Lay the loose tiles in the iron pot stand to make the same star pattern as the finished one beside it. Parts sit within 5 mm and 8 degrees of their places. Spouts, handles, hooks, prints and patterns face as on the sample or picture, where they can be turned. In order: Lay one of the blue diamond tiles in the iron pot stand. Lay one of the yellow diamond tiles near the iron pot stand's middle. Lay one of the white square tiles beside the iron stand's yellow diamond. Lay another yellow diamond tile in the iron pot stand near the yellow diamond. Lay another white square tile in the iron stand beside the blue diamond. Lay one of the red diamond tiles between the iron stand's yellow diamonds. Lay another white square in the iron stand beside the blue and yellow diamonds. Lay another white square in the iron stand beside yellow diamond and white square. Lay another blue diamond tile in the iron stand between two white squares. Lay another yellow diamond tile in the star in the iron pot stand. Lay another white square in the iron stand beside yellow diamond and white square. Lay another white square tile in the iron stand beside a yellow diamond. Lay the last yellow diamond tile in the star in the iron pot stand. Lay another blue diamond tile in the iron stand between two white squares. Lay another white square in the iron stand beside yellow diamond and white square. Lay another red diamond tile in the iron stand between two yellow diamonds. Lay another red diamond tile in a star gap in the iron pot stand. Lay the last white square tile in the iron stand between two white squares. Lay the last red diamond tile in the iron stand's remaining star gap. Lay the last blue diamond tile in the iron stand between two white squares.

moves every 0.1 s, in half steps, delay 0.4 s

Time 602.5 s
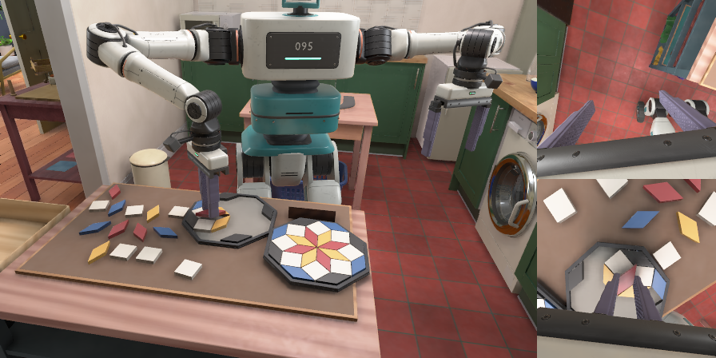C528 R468628444500600500443500582028e407535479 L620598473500600500404500470128e660537537

hold
hold
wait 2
R500502500498498501500
R500504500
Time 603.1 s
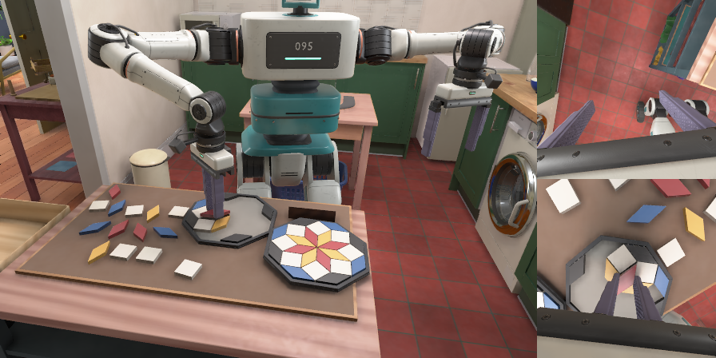C528 R469628444500600500442500582028e407535479 L620598473500600500404500470128e660537537

R500506500
R500506500
R500506500
R500506500
R500506500
hold
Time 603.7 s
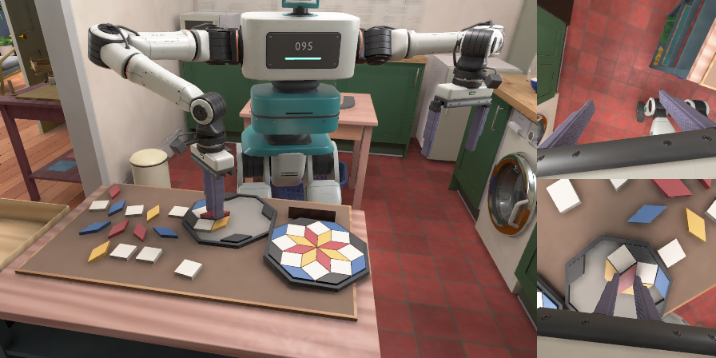C528 R469629444500600499442500581028e408536479 L620598473500600500404500470128e660537537

R500502500500500500510
R500502500500500500506
hold
hold
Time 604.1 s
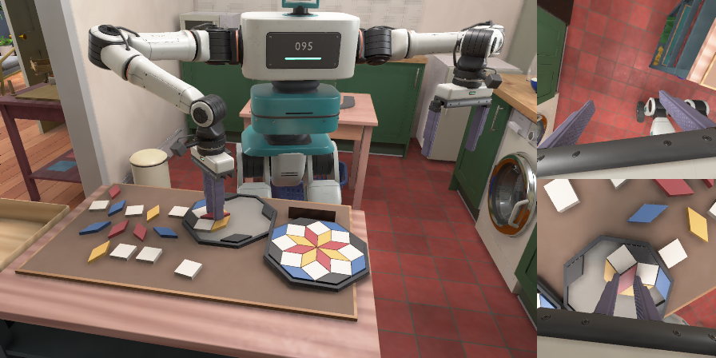C528 R469631444500600500441500581028e408536478 L620598473500600500404500470128e660537537

hold
hold
hold
hold
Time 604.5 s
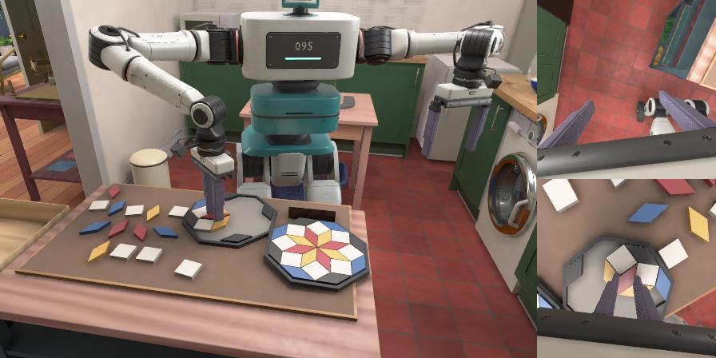C528 R469631444499600500441500581038e408536478 L620598473500600500404500470128e660537537

R500490500502500499500
R497482499502500499517
R487478501500504500500
R475478506500506500500
R451482509500510500500
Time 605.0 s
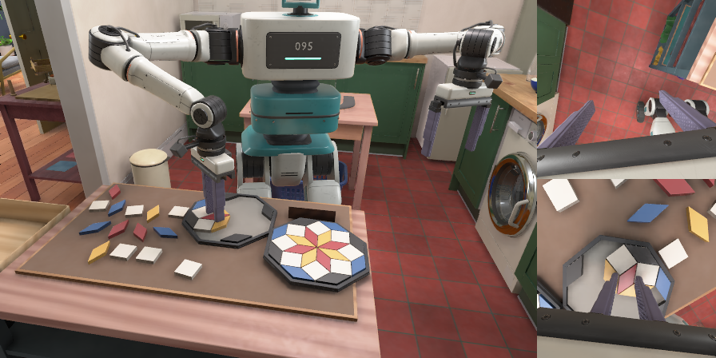C528 R469631445500600500441500581034e408536479 L620598473500600500404500470128e660537537

R427488512500514500500
R412496514500516500500
R407498517500516500500e453508576
R404500516500516500500
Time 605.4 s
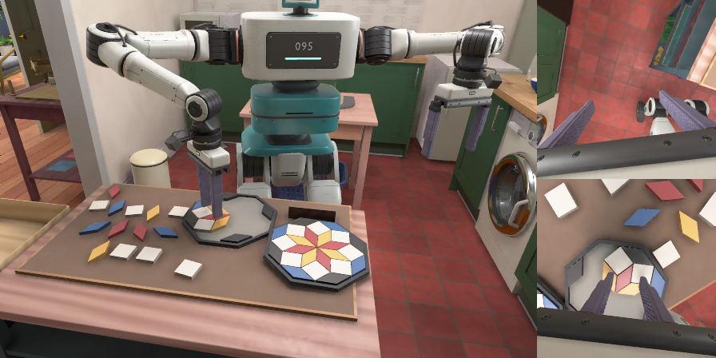C528 R465626445500600500444500583051e403535484 L620598473500600500404499470128e660537537

R403500515501516502500
R402502516501516502500
R403500517501516502500
R403500517501516502500
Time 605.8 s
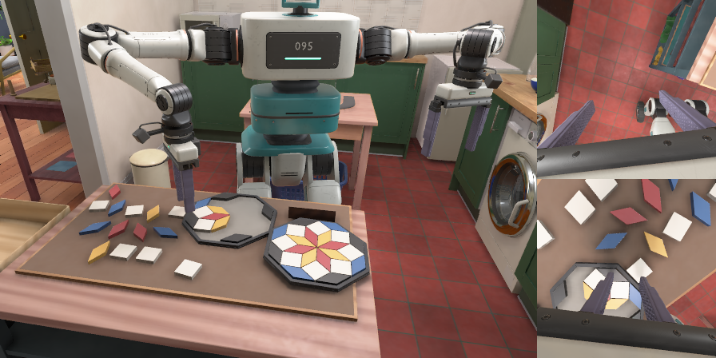C528 R446625448501600500455501589051e392538501 L620598473499600500404499470128e660537537

R403500515500516500500
R403504515500516500500
R406506515501516502500
R413510516501516502500
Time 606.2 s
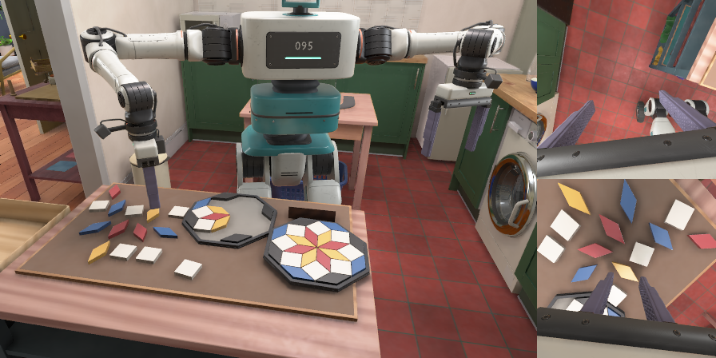C528 R424625452501600500466500594051e387543517 L620598473499600500404499470128e660537537

R421514513499516503500
R440514509499514503500e501510521
R458512507501510502500e500510512
R476506503
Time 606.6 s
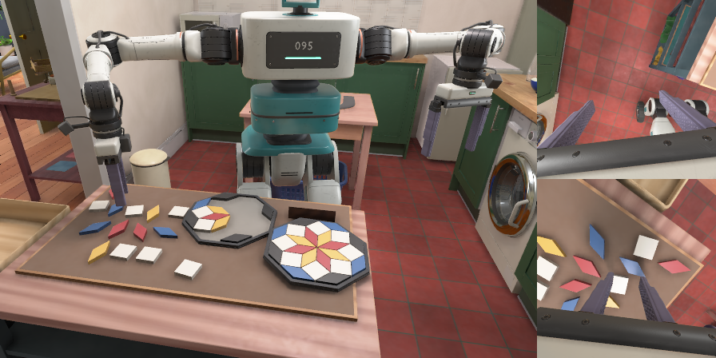C528 R404626455501600500478500597051e385546528 L620598473499600500404499470128e660537537

R488504503500502500500
hold
hold
hold
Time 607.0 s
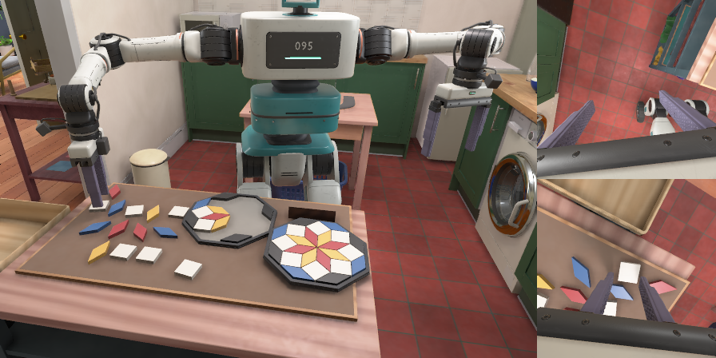C528 R392628458500600500487500599051e385548531 L620598473500600500404500470128e660537537

R502510499
R502520499
R500520500
R500514500
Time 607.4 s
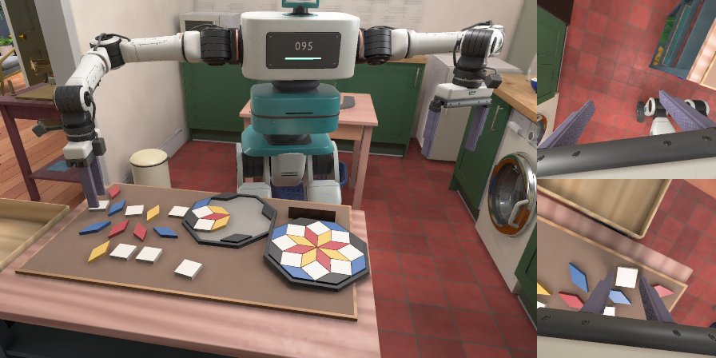C528 R391629458501600500487500599051e385548531 L620598473500600500404500470128e660537537

R500508500
hold
hold
R500500500500500500485
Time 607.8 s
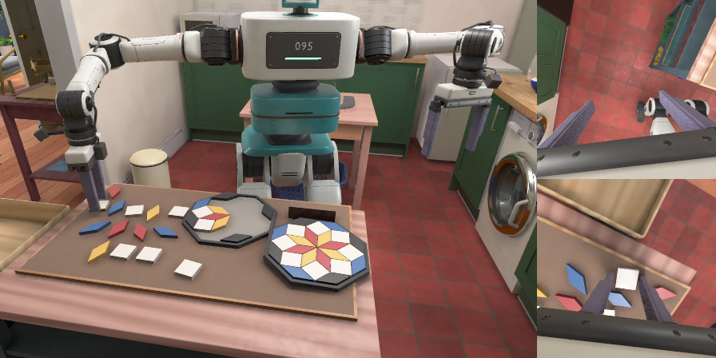C528 R391632458501600500487500599051e385547530 L620598473500600500404500471128e660537537

hold
hold
hold
hold
hold
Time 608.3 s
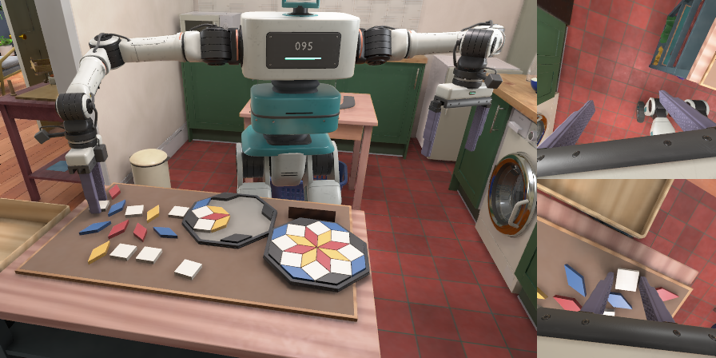C528 R391633458501600500487500599051e385547530 L620598473500600500404500471128e660537537

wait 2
R500488500
R503478501
R513472502499502503500
R529472501499506503500
R556478503500508500500
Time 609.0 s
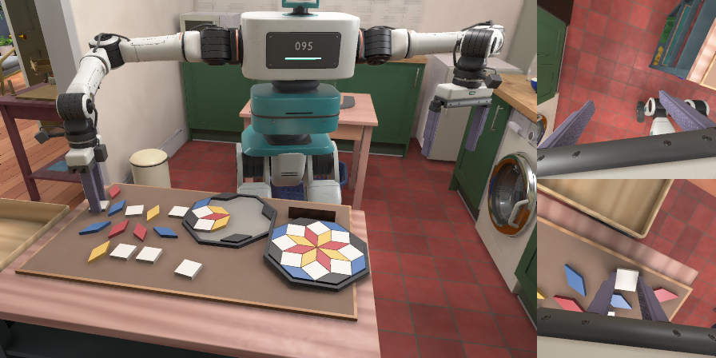C528 R391633458501600500487500599041e385547531 L620598473500600500404500470128e660537537

R582484504501510497500
R599492505502510499500
R606498505502510499500
R610500507499512498500
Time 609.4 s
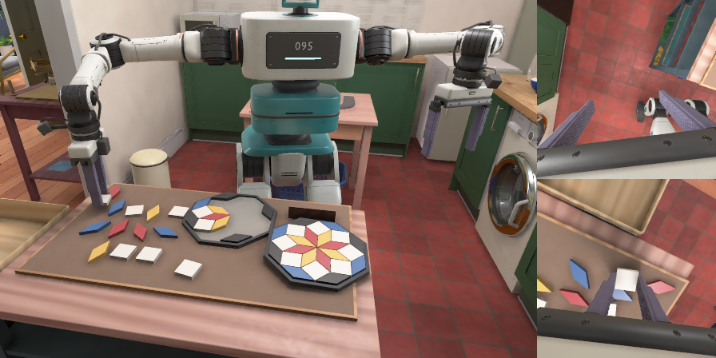C528 R395627458499600499490500600041e385547531 L620598473500600500404500470128e660537537

R610500507499512498500
R610500507502510499500
R611500505501510497500e517474421 Le498500501
R611502505499512498500
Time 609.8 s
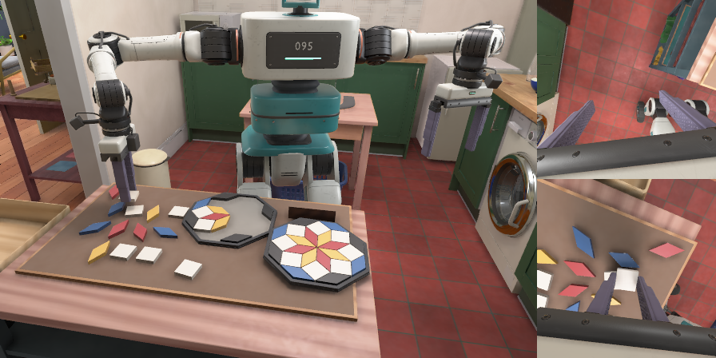C528 R417625459499600500498500600041e386545524 L620598473500600500404500470128e660537537

R608504504499512498500
R600508507501512497500
R589508504501512497500e546482418
R569508505499510498500
